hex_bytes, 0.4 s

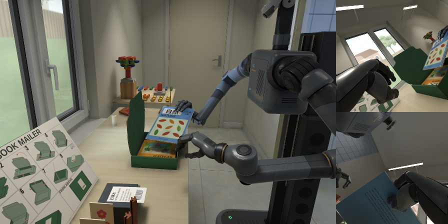R 76 363 1209, -55 9 -83, 11 -98 -19, 0, tips 17 40 122, 24 58 125, 6 56 125, -13 55 121. L 68 374 755, -63 64 44, 52 77 -37, 20, tips 17 -29 123, 25 -65 125, 6 -65 124, -14 -65 121. Base. Camera 1242, 0 29 96, 100 -1 0

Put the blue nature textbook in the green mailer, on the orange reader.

661845ADF78CB09754FFF7F17F180E800800800800800800800800800800800800800800800C95800800800800800800800800800800800800800800800
